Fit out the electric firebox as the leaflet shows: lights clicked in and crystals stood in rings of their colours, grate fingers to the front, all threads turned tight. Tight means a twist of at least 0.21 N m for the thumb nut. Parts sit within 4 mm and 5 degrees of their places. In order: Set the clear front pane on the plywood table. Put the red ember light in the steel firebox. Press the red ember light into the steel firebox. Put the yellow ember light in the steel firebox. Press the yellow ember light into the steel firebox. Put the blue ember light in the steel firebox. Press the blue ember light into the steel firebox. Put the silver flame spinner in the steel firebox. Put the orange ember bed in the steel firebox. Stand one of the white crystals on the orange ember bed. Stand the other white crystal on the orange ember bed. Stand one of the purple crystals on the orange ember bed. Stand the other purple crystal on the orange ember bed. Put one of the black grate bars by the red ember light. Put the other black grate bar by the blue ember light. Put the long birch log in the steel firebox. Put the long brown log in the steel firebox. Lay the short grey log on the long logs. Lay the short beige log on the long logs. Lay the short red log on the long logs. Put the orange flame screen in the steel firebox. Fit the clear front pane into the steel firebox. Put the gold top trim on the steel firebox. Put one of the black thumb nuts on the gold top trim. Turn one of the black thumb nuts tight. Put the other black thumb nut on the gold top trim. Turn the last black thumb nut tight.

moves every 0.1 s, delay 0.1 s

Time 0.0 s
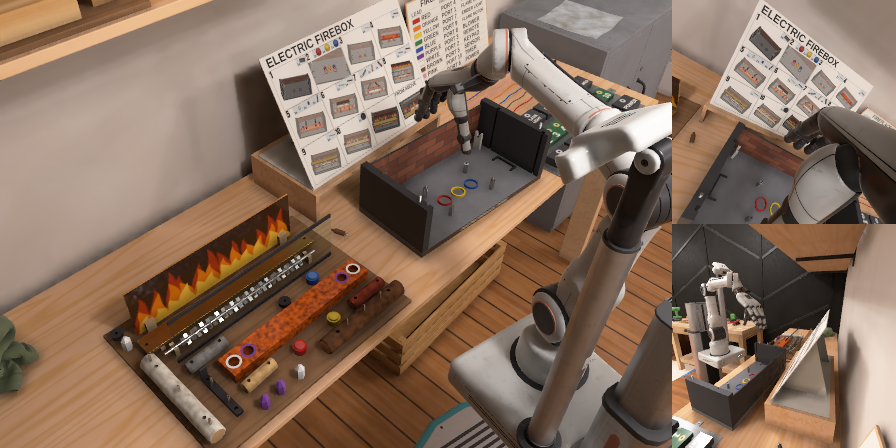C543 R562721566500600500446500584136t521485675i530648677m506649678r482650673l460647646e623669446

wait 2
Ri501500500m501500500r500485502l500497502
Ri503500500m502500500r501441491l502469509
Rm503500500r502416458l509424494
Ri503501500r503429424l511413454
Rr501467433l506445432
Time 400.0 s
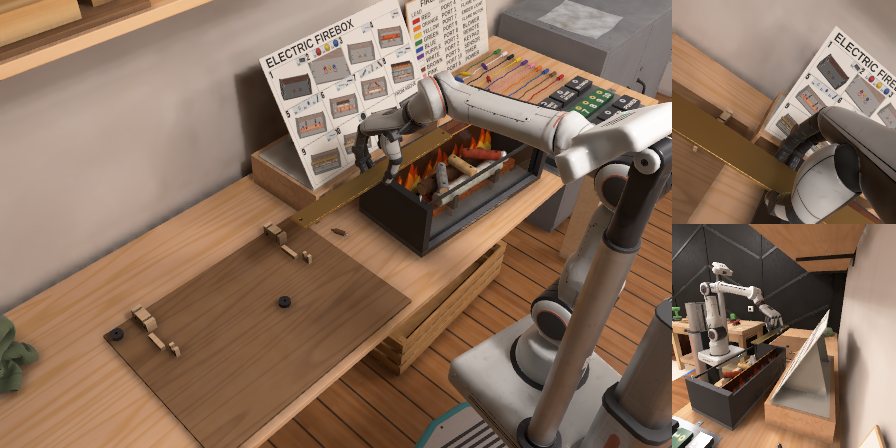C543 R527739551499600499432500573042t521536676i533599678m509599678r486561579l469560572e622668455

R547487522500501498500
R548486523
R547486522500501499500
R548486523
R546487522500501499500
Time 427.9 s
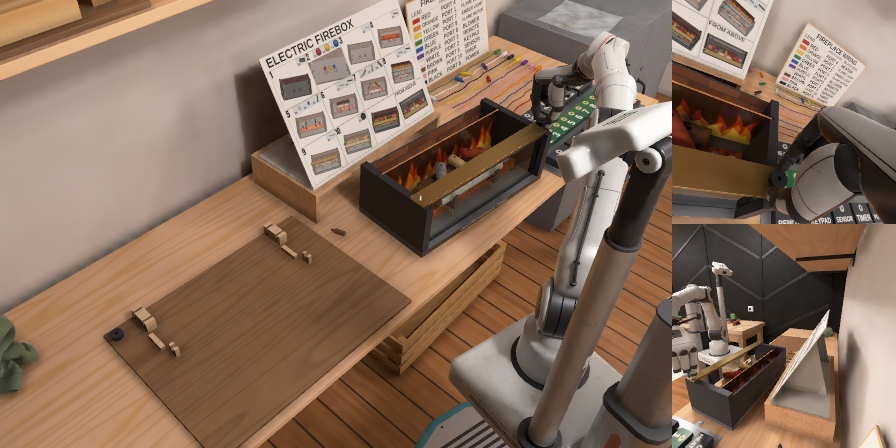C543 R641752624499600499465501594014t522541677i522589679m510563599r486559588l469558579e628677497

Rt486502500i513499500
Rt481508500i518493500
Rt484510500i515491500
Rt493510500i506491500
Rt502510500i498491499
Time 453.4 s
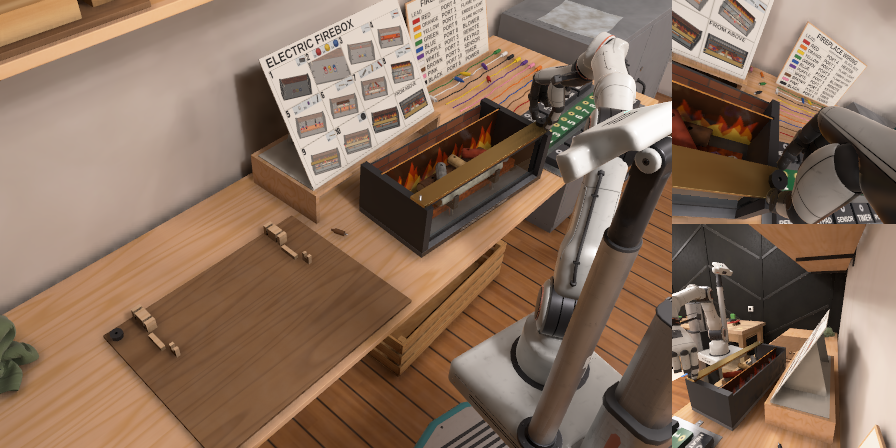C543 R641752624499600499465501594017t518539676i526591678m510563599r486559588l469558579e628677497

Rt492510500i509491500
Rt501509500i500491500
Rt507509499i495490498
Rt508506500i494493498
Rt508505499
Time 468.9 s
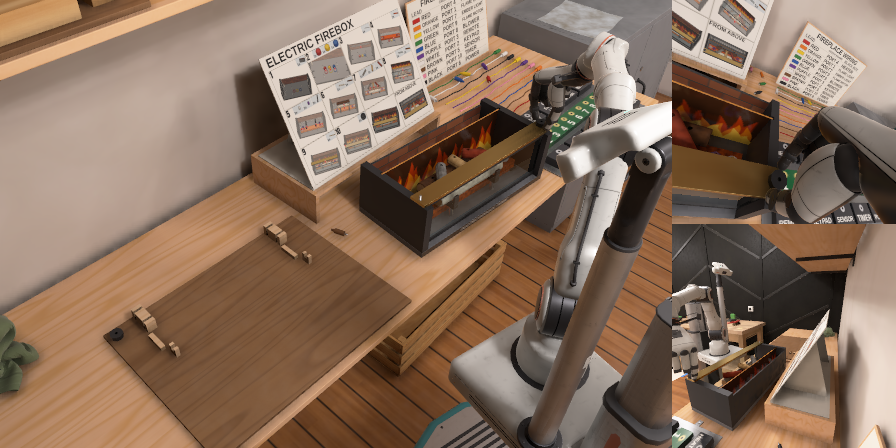C543 R641752624499600499465501594017t519539677i525592679m510563599r486559588l469558579e628677497

Rt490510499i510491499
Rt499510499i501491499
Rt506510499i495490498
Rt508509499i494491498
Rt508505500i496495499
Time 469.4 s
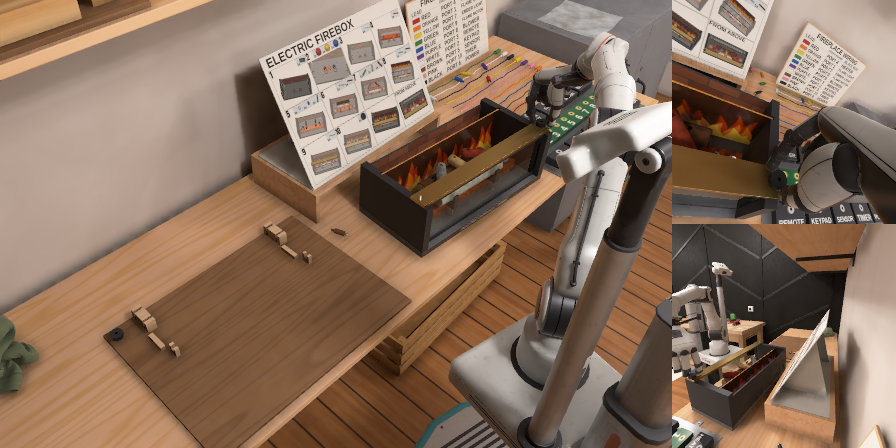C543 R641752624500600499465501594000t503551676i540579678m510563599r486559588l469558579e628677497

Rt509504499i496496498
Rt510503499i495497498
Rt512503499i493497498
Rt514503499i492497498
Rt515504499i491496498
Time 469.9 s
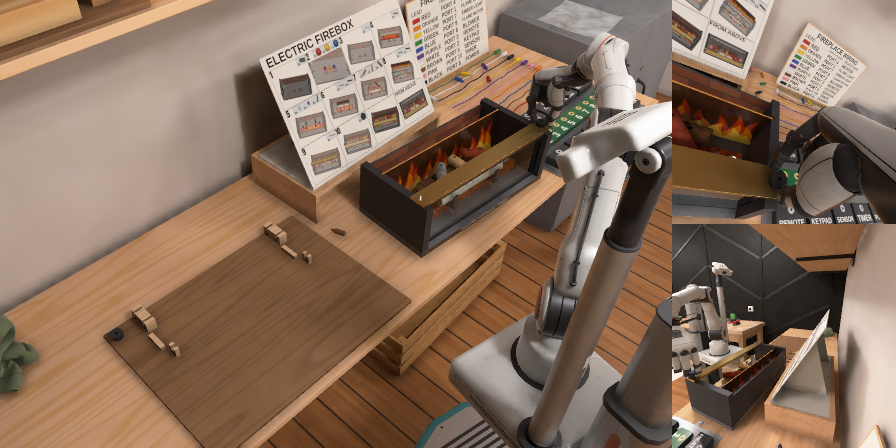C543 R641752624499600499465501594003t506549676i535582678m510563599r486559588l469558579e628677497

Rt516506499i492495498
Rt515507498i494494498
hold
Rt509506498i498495498
Rt507500499i498501499
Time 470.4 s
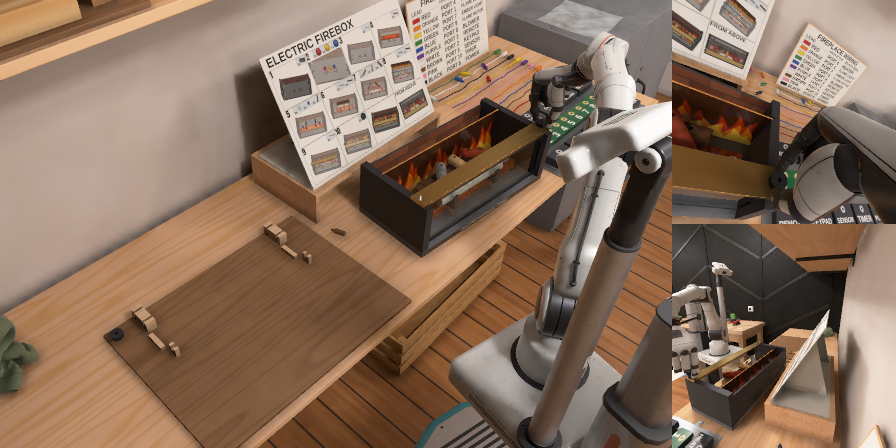C543 R641752624499600499465501594011t516543676i524586679m510563599r486559588l469558579e628677497

Rt507496500i498505500
Ri499505500
Rt502498500
Rt499499500
Rt498500500i501501500
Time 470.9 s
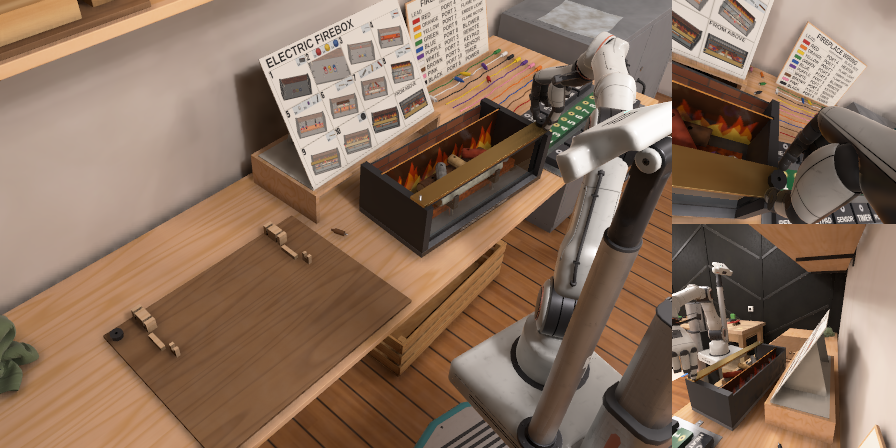C543 R641752624499600499465501594018t523539676i522592678m510563599r486559588l469558579e628677497

Rt501500500i500500499
Rt500501500i500501500m500500503r500499502l500499501
Rt499501501i499501500m499498506r500500503l500500502
Rr500500503l501497505
R500496499t499495500i500506500m499500503r500500503
R500489499i500505500m500500502l501498503
R500485498500497500500r500499502
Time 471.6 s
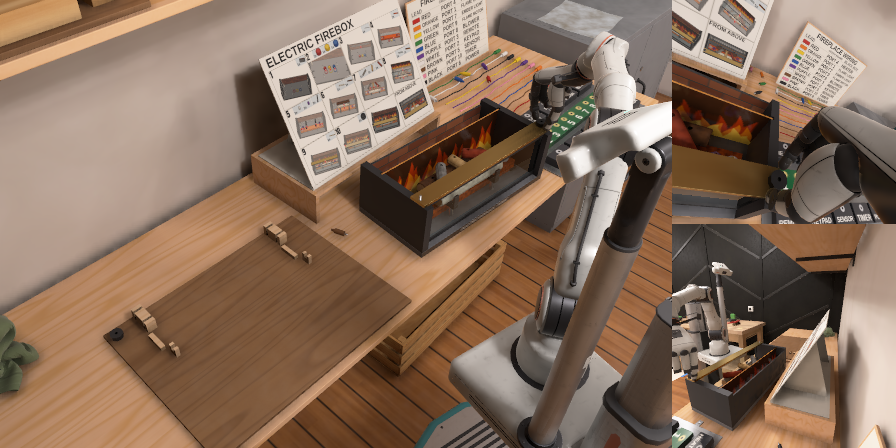C543 R641752624499600499465501594018t521539677i522594678m509561604r486559592l469556583e628677497

R499487497500492499500
R500493497500490499500r500499501
R500495498500490500500
R500497498500492501500
R500498498
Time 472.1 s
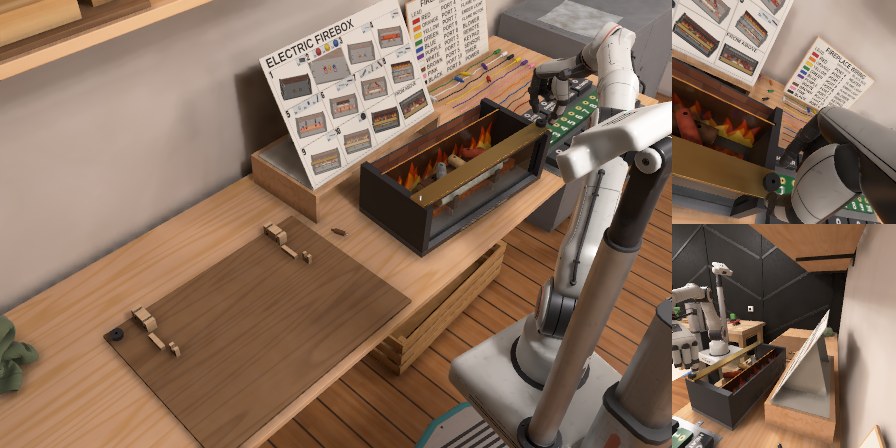C543 R641746624501600499453501588024t521534676i522598678m509561606r486557594l470555584e629678499

R500499498500499500500
hold
hold
Rt500499500i499503500
Rt500490502i501514502m499502508
Rt500473503i504528503m498514542
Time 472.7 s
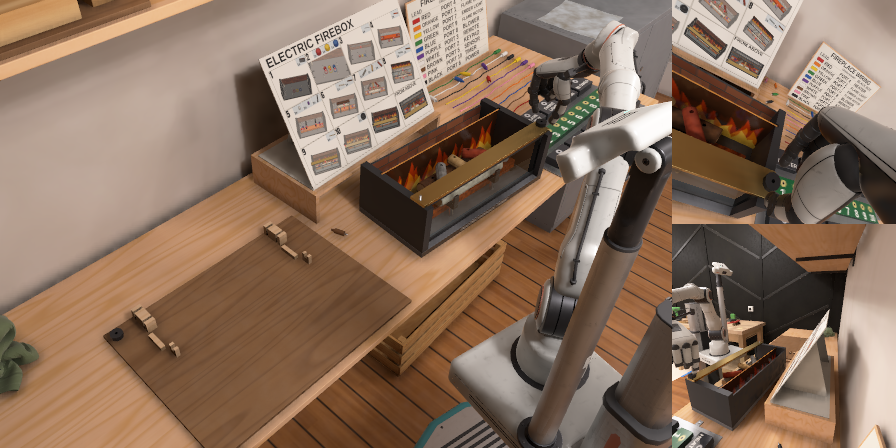C543 R641746623501600499450501587026t521534676i522600678m509561606r486557594l470555584e630678500

Rt500463501i509540500m496552566
Rt501463497i510534497m500581558
Rt500475496i508522496m502571528
Rt500487497m503535504
Rm502513500
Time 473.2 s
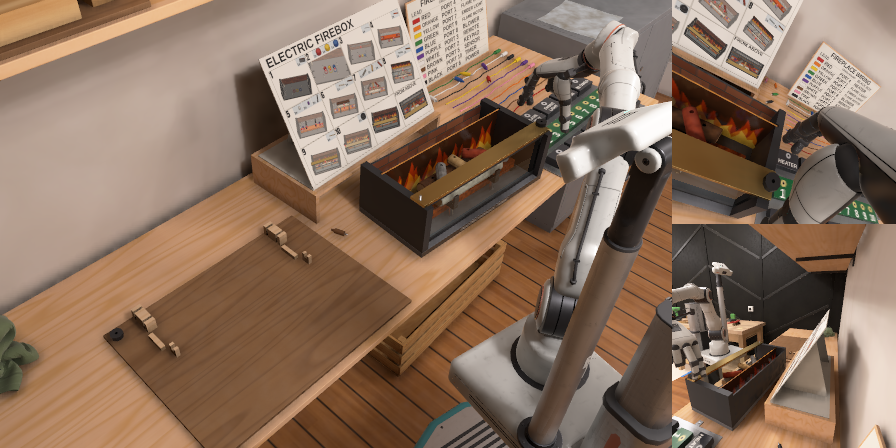C543 R641746623501600499450501587136t521486676i533647678m508642678r486557594l470555584e630678500

hold
hold
Rt500508502i500497501m500495500
Rt500513501i500491500m500489499
Rt500515501i500489500m500489500
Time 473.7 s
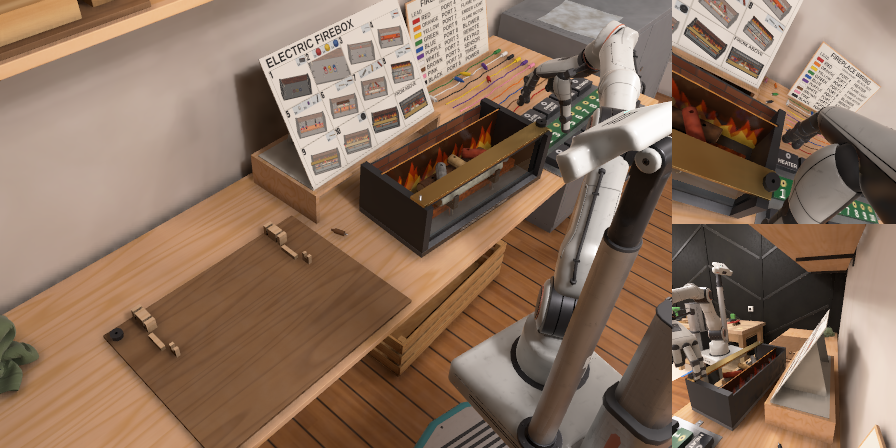C543 R641746623501600499450501587136t521489676i534645678m509646678r486557594l470555584e630678500

Rt500511500i500491499m500488500
Rt500511500i500491500m500487501
Rt500512500i500488500m500488500
Rt500512500i500488500m500488500
Rt500511500i500489500m500488500
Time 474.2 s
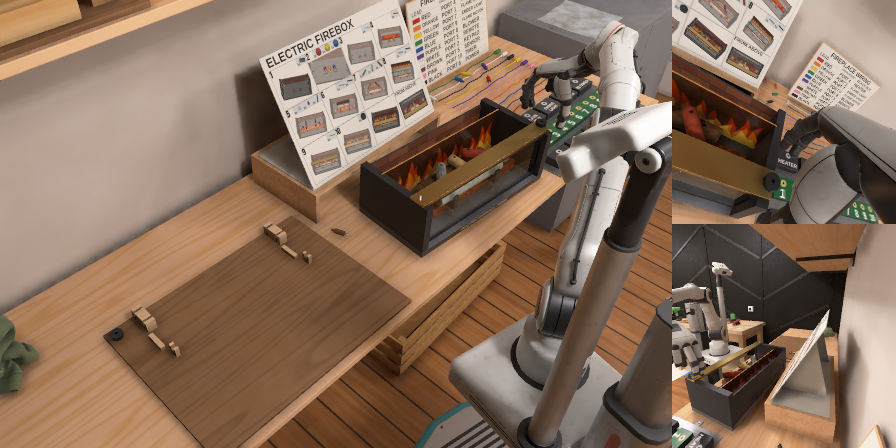C543 R641746623501600499450501587095t521509677i533626678m509626678r486557594l470555584e630678500

Rt500510500i500488500m500488500
Rt500509500i500488500m500488500
Rt500509500i500488500m500488500
Rt500509500i500488500m500488500
Rt500509500i500488500m500487500
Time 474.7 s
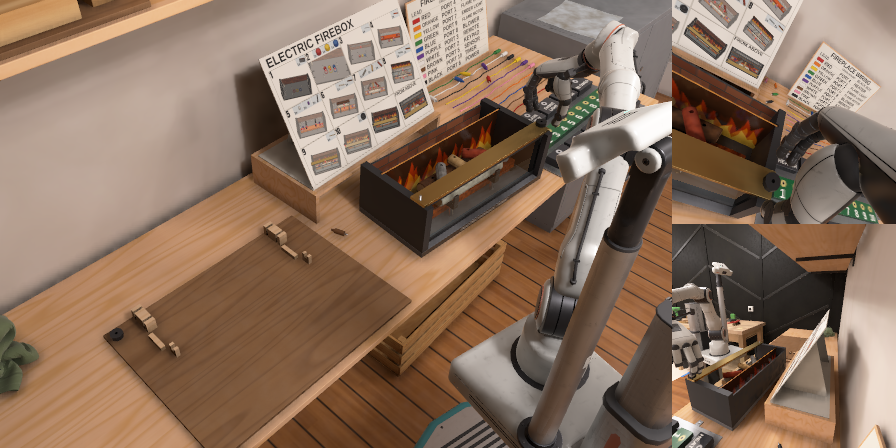C543 R641746623501600499450501587061t521524677i533607678m509607678r486557594l470555584e630678500

Rt500509500i500494500m500494500
Rt500509500i500494500m500495500
Rt500504499i500496499m500497499r500500499
Rt501515496i499489498m500490497r500500496l501501497
Rt500502500i500499500m500499500r500499500l501500500
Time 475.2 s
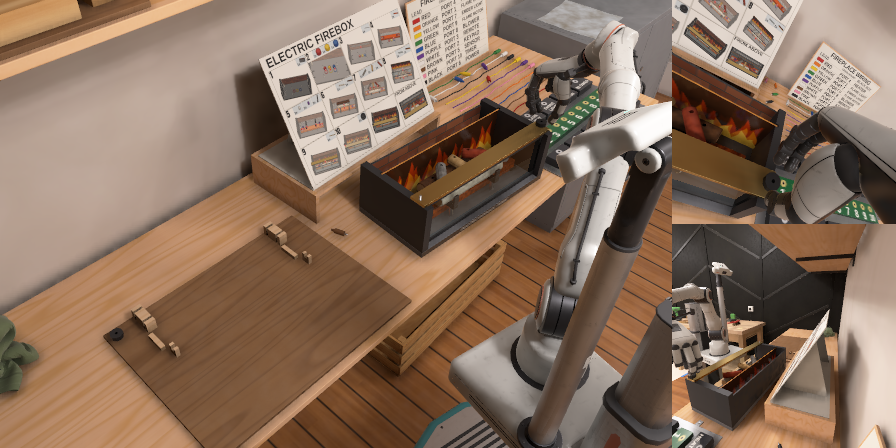C543 R641746623501600499450501587038t521536676i533595678m509595678r486557593l470555584e630678500

Rt501510498i500496499m500496499r500500499l501500499
Rt499494502i501505501m500505502r500500502l500500502
Rm500503501l500500501
hold
hold
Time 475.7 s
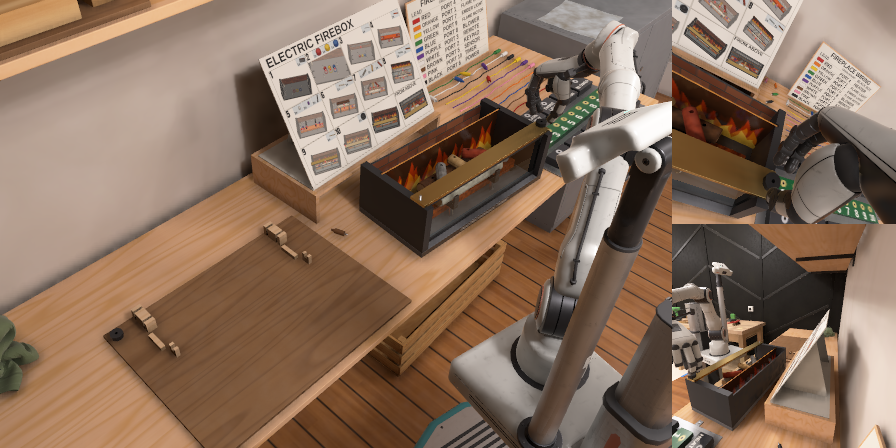C543 R641746623501600499450501587035t521539676i534595678m509595678r486557593l470556584e630678500

R500505499499500500500
R500511499499499501500
R500513500
R500512499
R499507498
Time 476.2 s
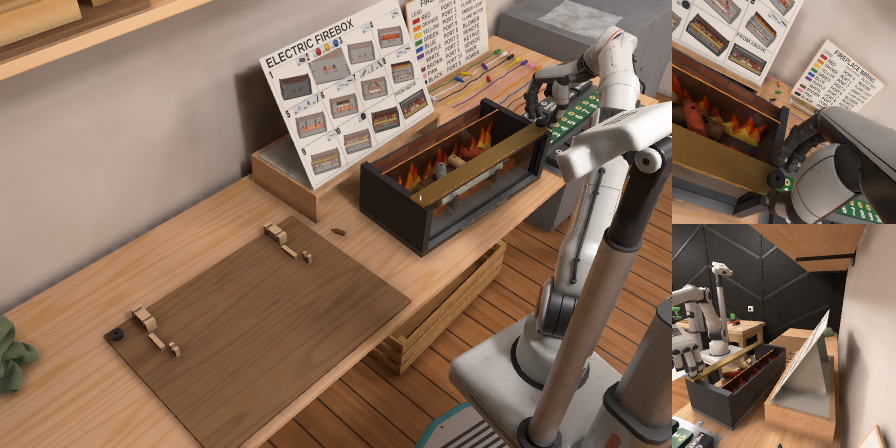C543 R641751624500600498449501586037t521538677i534595678m509595678r486557593l470555584e630679501

hold
R500498499
hold
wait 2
Rt500506500i500495500m500495500
hold
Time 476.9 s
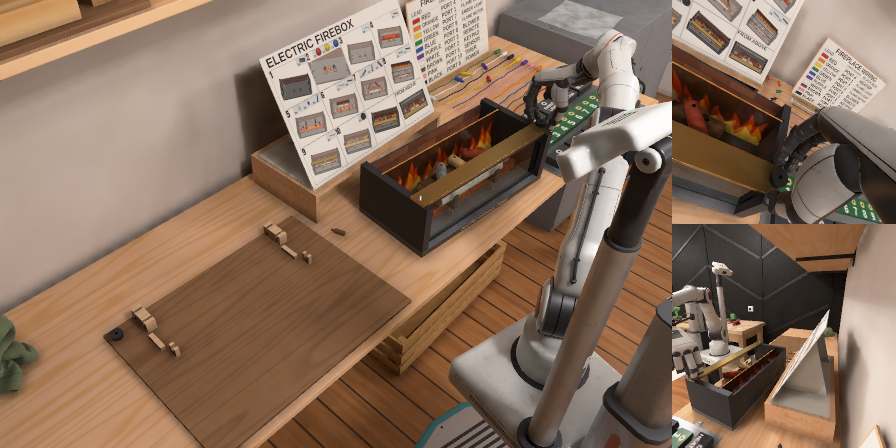C543 R641752623500600498449501586036t521538677i534595678m509595678r486557593l470555584e631679501

Ri500495500m500494500
Rt500504500i500495500m500494500
Rt500504500i500495500m500494500
Rt500504500i500495500m500499500
Rt501506498i499497499m500496498
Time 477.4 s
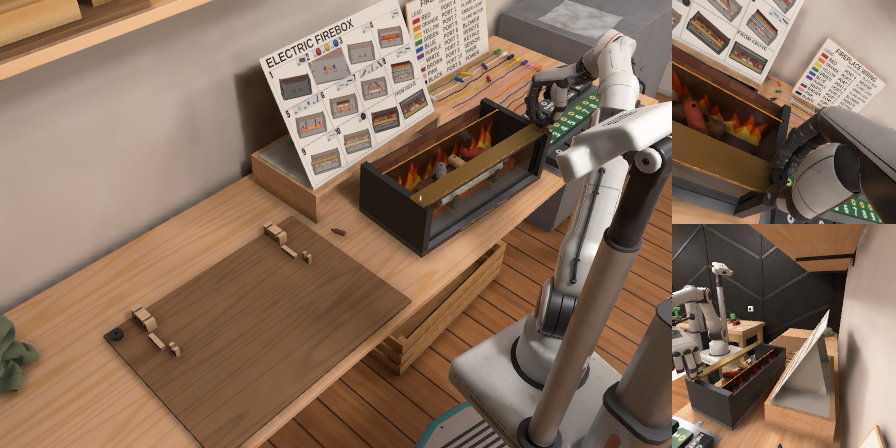C543 R641752624500600498449501586022t521544677i534588679m509588679r486557593l470555584e630679501

Rt502520494i498491497m499490495r500501497l500501497
Rt503531488i497485494m499484492r500500496l501500496
Rt503524492i498488496m499487495r500500496l501501496
Rt503527490i498487495m499486494r500500496l501501496
Rt504530489i497485495m499484494r500500496
Rt504534487i497484494m500483492r500501496l501501497
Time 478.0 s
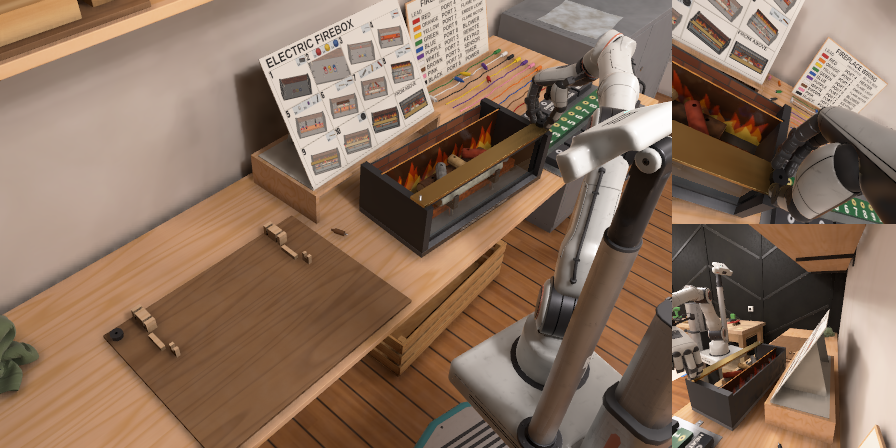C543 R641752623500600498449501586018t521547676i534587678m508587678r486557588l470557579e631679501

Rr500501496l500501497
Rr500501496l500501497
Rr499501496l500501497
R500499499500501500500
R500499499500506499500r499501497l500501498
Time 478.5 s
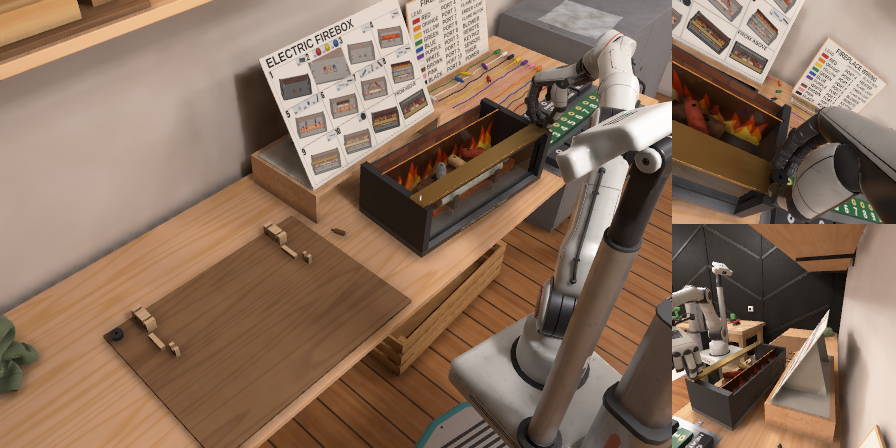C543 R641752623500600498449501586018t521547676i534587677m509587678r486558582l470558574e631679501

R500499499501512499500
R500499499501514499500t505534486r500502498
R500498499501514500500
R500498499500514500500
R501498500500515499500t509534487r500501499
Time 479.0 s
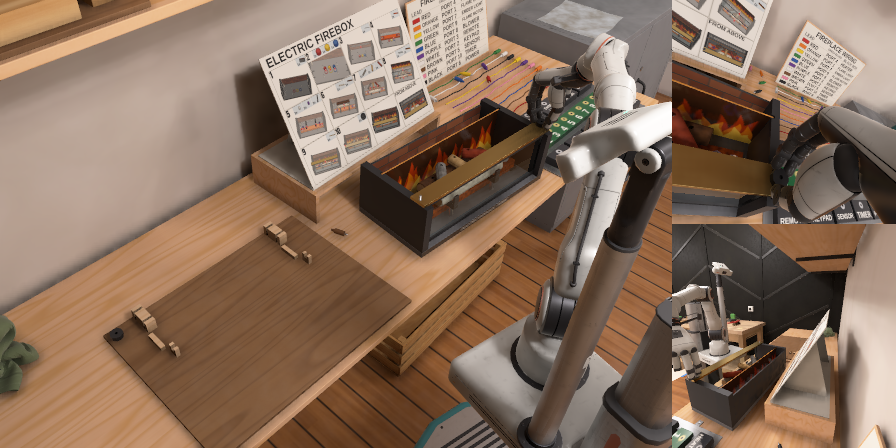C543 R641752623499600499469501595018t518547676i534586677m510588678r486560579l469559573e628676496

R500498500501514499500
R500498500501514499500
R501498500500510499500t511534487m498481492
R501498500500507499500
R501498500500505500500
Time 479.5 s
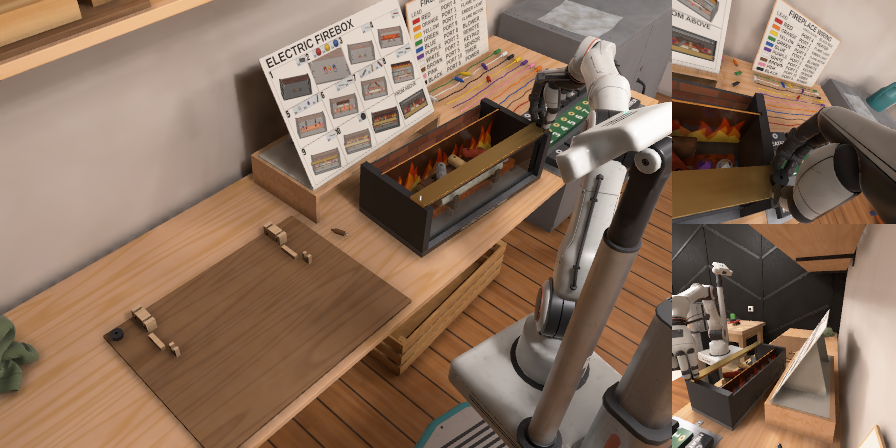C543 R641752623500600499490501600018t517547676i534586677m510588678r486561579l469559573e625674492

R501499499500505500500t512534487
R501499499500505499500
R501498500500505499500
R501499500500506500500t513534486
R501499499500506500500
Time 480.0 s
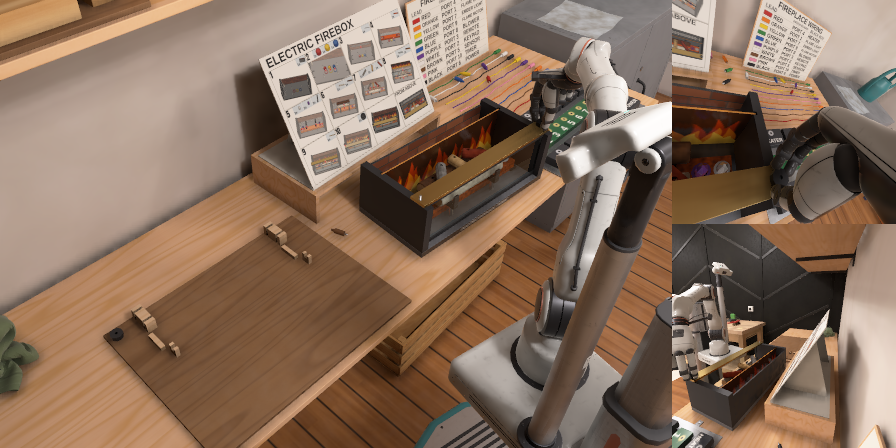C543 R641752623500600499499501600018t517547676i534586677m509588678r486561579l469559573e624674491

R501498499500505499500
R501499500500505499500t514534486
R501499500500506500500
R501498499500506500500
R501498499500505500500
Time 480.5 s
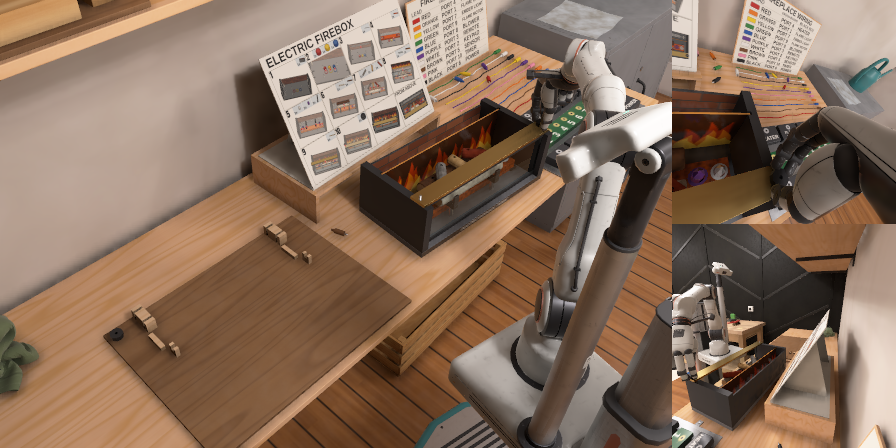C543 R641752623500600499508501600019t518547676i534586677m509588678r486561579l469559573e623674490

R501499500500506500500t515535486i496484494m498481491
R501498500500506500500
R500499499500498500500
hold
hold
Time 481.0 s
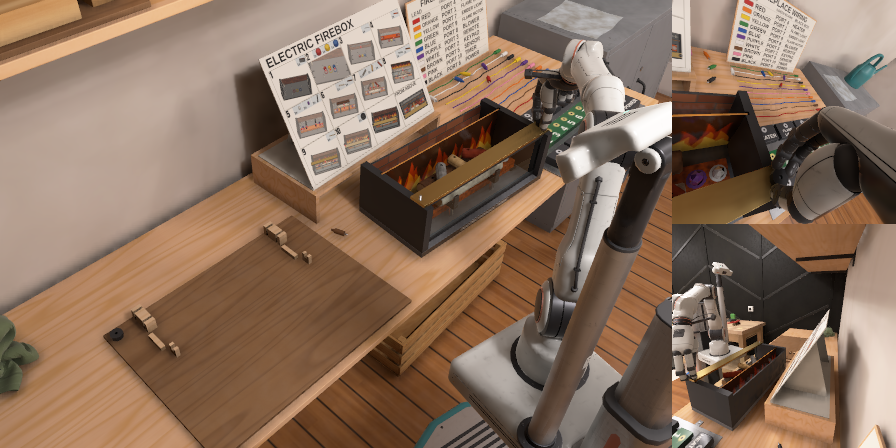C543 R641752623499600500510501600019t518547676i534586677m508587677r486561579l469559573e623673490

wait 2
Rt509520494i498491497m500490496
Rt501502500i500499500m500499500
Rt500499500i500501500m500501500
Rt500499500i500502500m500501500
Rt501499500i500502500m500502500
Rt501498500i500502500m500502500
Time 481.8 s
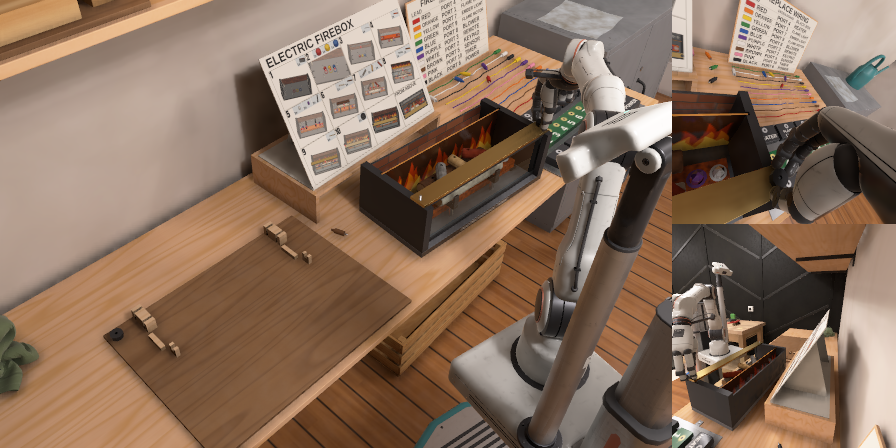C543 R641752623499600499510501600023t517544676i534589678m508589678r486561579l469559573e623673490

Rt502492500i500507500m500508500r500498503l500499502
Rt503492500m501506500r500497509l500499505
Rt502495500r500499507l500498504
Rr500499504l501498507
R500496499t501500501r500500503l501498506
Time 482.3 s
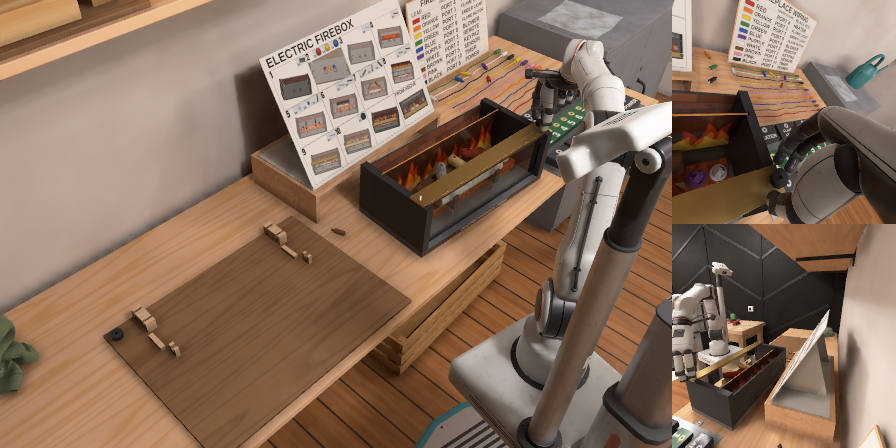C543 R641752623499600499510501599038t520536676i534596678m509596678r486558587l469558577e623673490

R500489499l500500504
R500481499r500500503l500500503
R500474499r500500503l501500502
R500477499
R500487498r500500503l501499501
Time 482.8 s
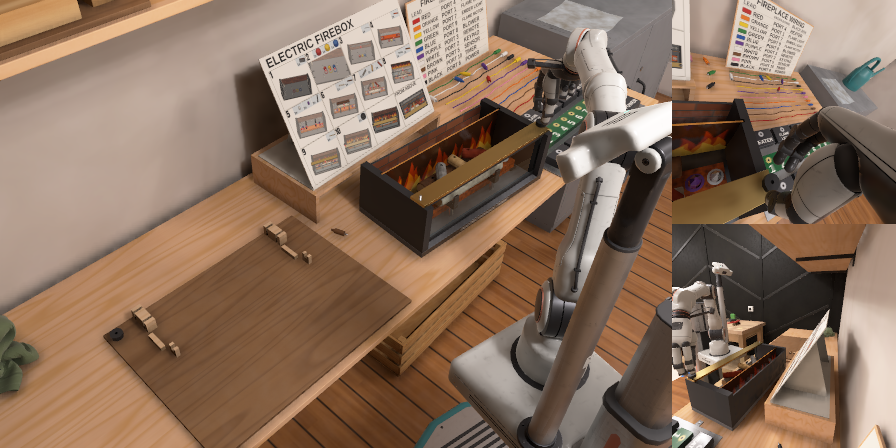C543 R641744624499600500510500599038t521536677i534596678m509596678r486558591l469556584e623673489

Rr500499502
hold
hold
Rt500499500i499502501
Rt500490502i498514504m499491495
Rt500472502i496527503m498470469
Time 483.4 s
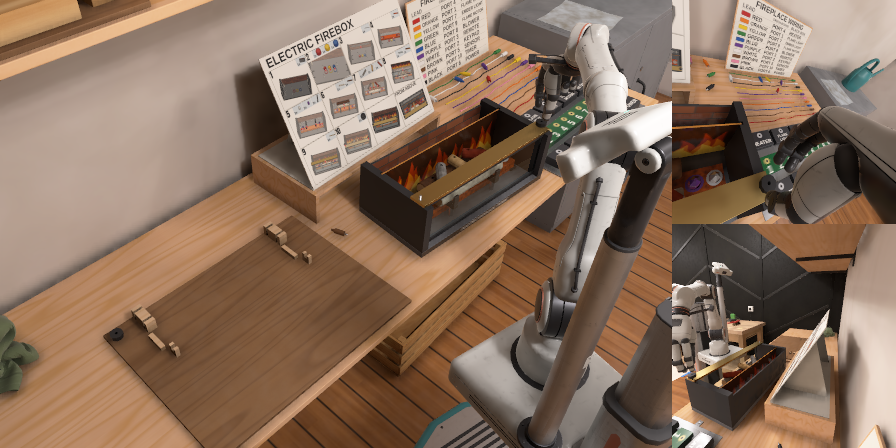C543 R641742623499600499510501599039t521536677i533597678m509596678r486557593l470555584e623673489

Rt500459500i491541499m499467445
Rt501460497i492534497m499480440
Rt501474496i493525496m501497465
Rt500488497i495511497m502498486
Rm501500493
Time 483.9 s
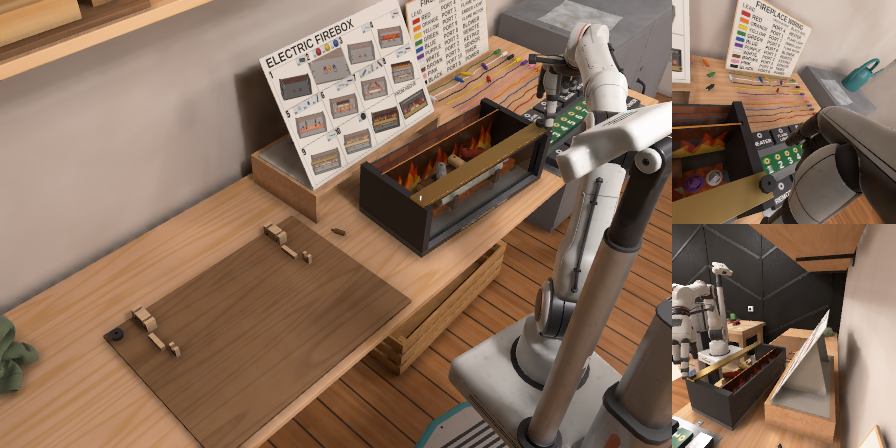C543 R641742623499600499510501599097t522486676i524646677m508563611r486557593l470555584e623673489

hold
B501503500
B503512500
B506525500
B509538500
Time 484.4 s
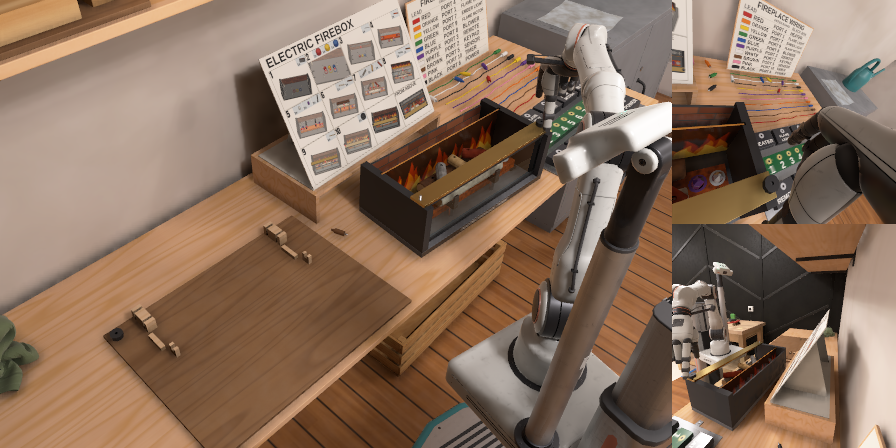C543 R638743622499600499510501599100t521485675i521649676m509562605r486557593l470555584e621673488

B512549500
B514556500
B515558501
R500500500 B514555501
B513550500
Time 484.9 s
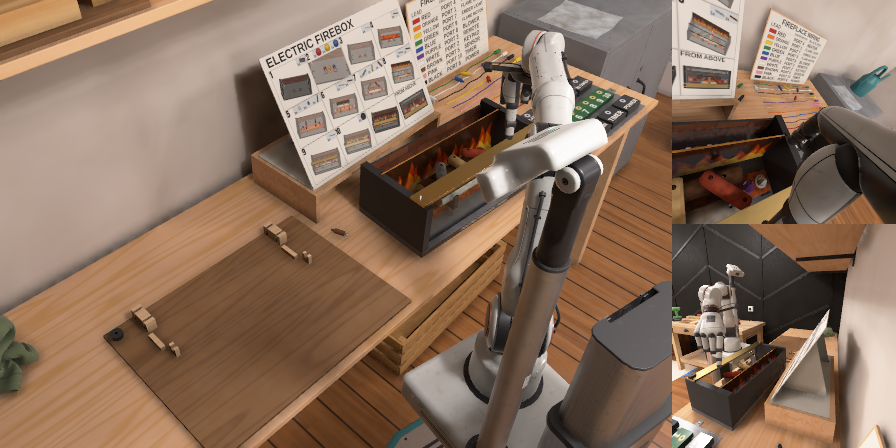C543 R610742613499600499510501599100t521485675i521649676m509562605r486557593l470555584e595673479

B510541500
B507530500
B504517500
hold
hold
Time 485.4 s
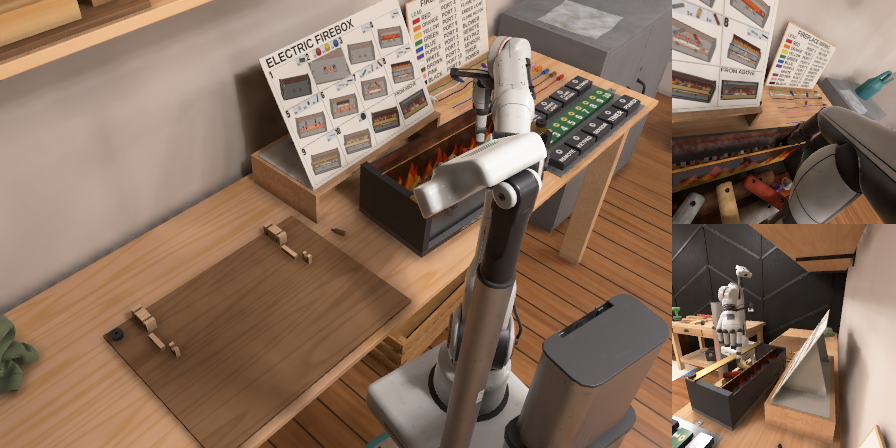C543 R593742607500600500510500599100t521485675i521649676m509562605r486557593l470555584e576673473

hold
hold
hold
hold
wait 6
R488494492500499500500t500507501i500491502
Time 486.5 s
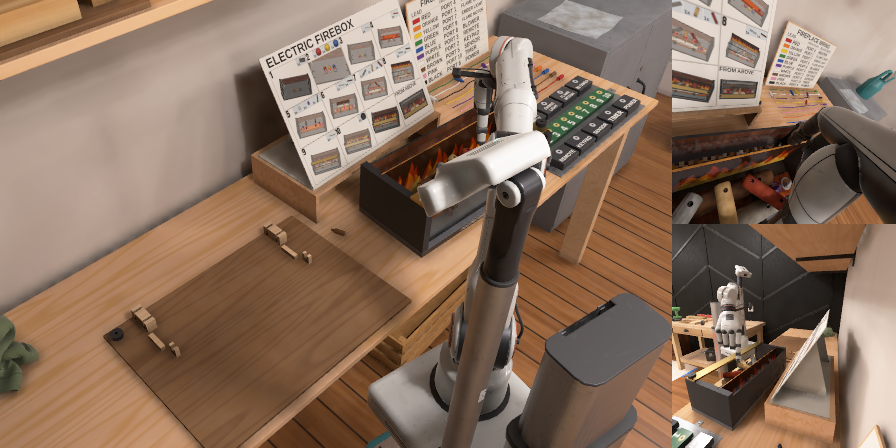C543 R594742607499600499510501599100t521485675i521649676m509562605r486557593l470555584e576673473

R474491484500498500500t500513501i500486502
R461493476500497500500t500516501i500483501
R456499473500496500500t500513500i500488500
R454503472500495500500t500513500i500489500
R453505471499495500500t500514500i500487500
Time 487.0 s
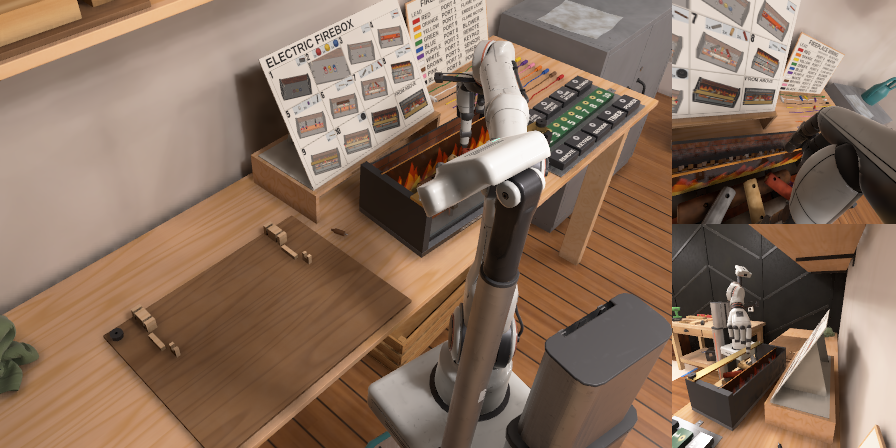C543 R579741598500600500506500600073t521501677i521630678m509562605r486557593l470555584e572670462

R453506472499496500500t500514500i500488500
R452506471499496501500t500512500i500488500
R452506472499495501500t500510500i500488500
R453507472499495501500t500510500i500488500
R454507472499495501500t500509500i500488500
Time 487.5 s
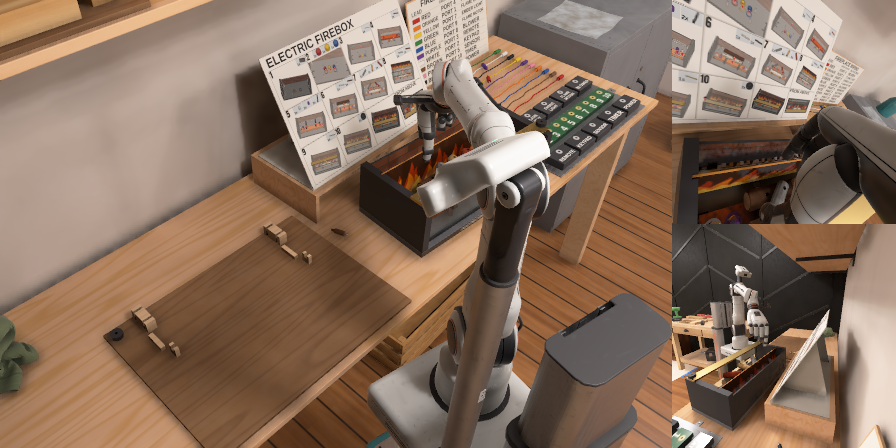C543 R553744582500600500497500600045t521521676i521611678m509562605r486557593l470555584e570668448

R453506472499495501500t500509500i500495500
R452506472499496501500t500508500i500495500
R453507472499496501500t501506499i501491498m500500499r500500499l500500499
R454507472499495501500t500499500i500498500m500500501r500500501l500500501
R453506472499495501500t500503499i500496499m500499500r499500500l501500500
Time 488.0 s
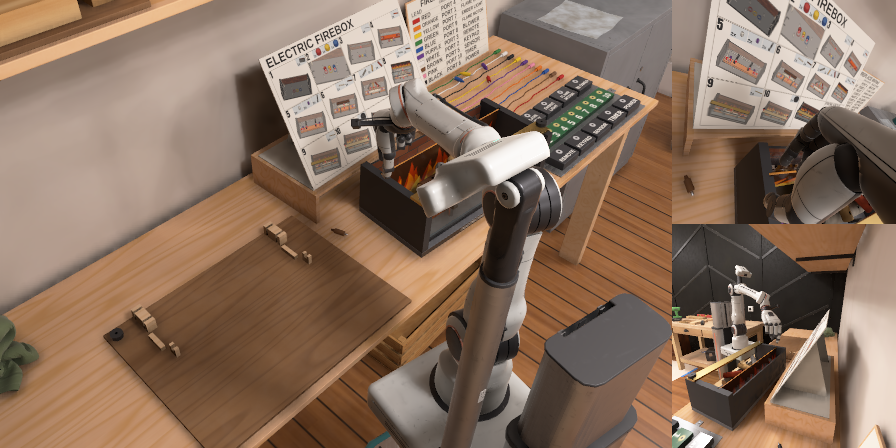C543 R527748567500600500489500599026t521534676i522599678m509562605r486557593l470555584e572668440

R454506473499495501500t500515497i501487497m500500497r500501497l500501498
R452507473499495501500t500501500i499500500m499500500r499500500l501500500
R454507473499496501500t501508499i501492499m500500498r500500498l500500498
R454507472499496501500t500492502i499509502m500500503r500500502l500500501
R454507473499495501500l500500501
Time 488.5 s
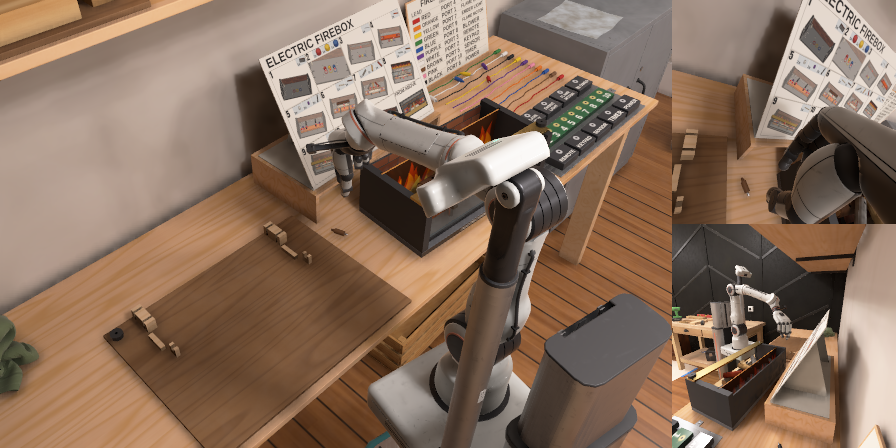C543 R501752552501600500481500598016t522540675i522592677m509562604r486557592l470555584e574668440

R453507472499495501500r500500502
R454507472499496501500
R453506472499495501500
R454506473499495501500
R453507473499495501500
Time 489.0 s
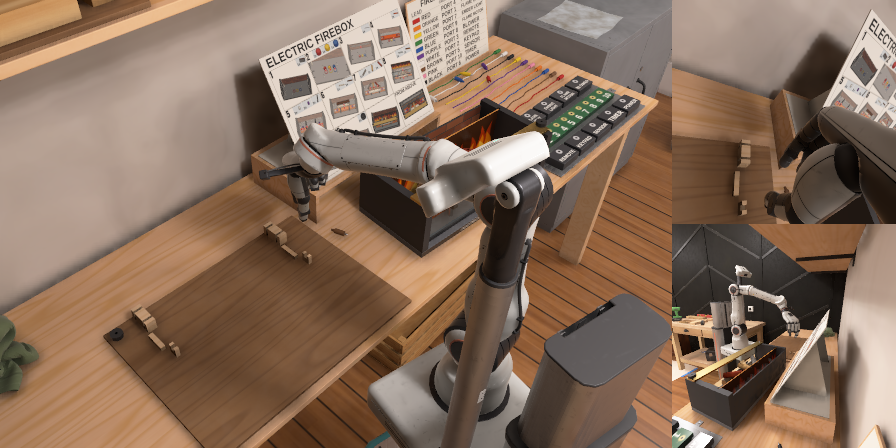C543 R476756536501600500473500596024t522535676i522598678m509562606r486557594l470555585e569668445

R454507473499495501500
R454506472499496502500
R453506472499496502500
R453506473499495501500
R454507473499495501500
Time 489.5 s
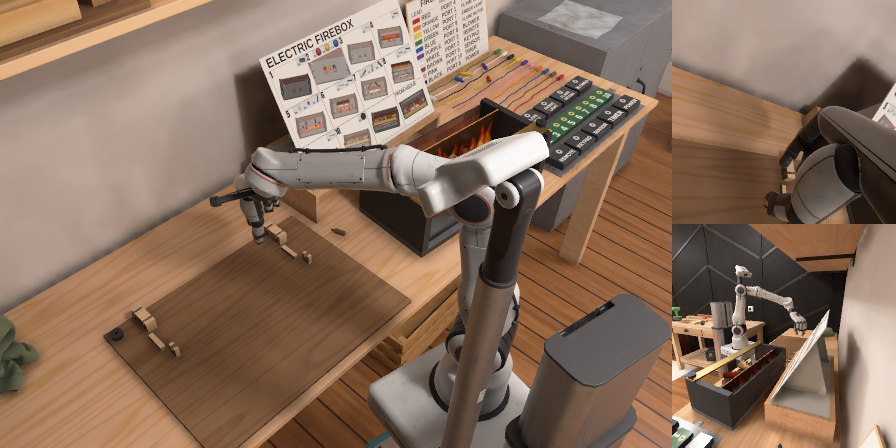C543 R449759521501600500465501594024t522535676i522598678m509562606r486557594l470555585e556669450

R455506473500495501500
R455506473500495501500
R454506473499496502500
R453506473499496502500
R454506473500495501500
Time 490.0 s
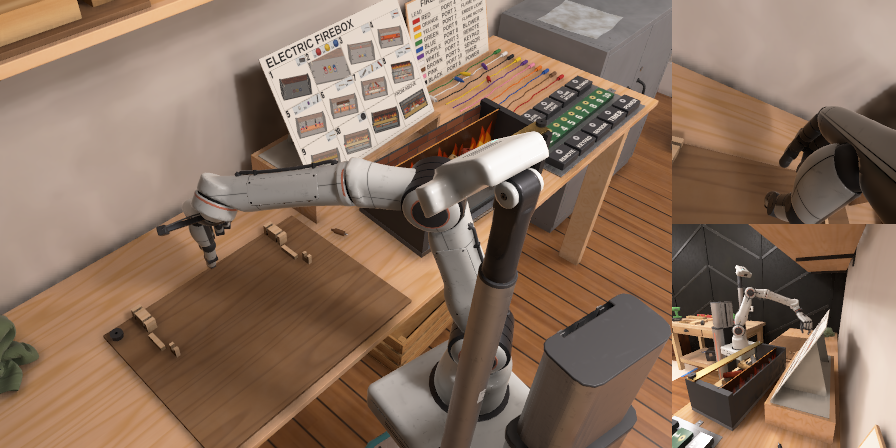C543 R423763505501600499457501590024t522535676i522598678m509562606r486557594l470555585e538674452

R454506472500495501500
R455506473500495502500
R454506473499495502500
R455508473499496501500
R456512474500496501500
